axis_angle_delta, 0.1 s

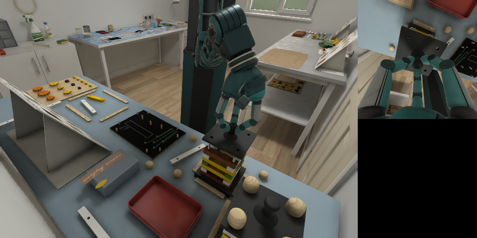R 486 138 205, 0 0 -100, -56 -83 0, 15, tips 0 -15 153, 15 8 152, -14 8 152. Base. Camera 900 75 501, -80 -16 -58, -23 97 3

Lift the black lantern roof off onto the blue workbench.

position: 1.3 3.1 2.2; rotation: -0.43 0.86 0.27 0.2; gripper: 0.0; thumb: 0.0 1.6 -0.8; index: -1.8 -1.0 -1.1; middle: 1.7 -1.1 -1.0
base: 0.0 0.0 0.0
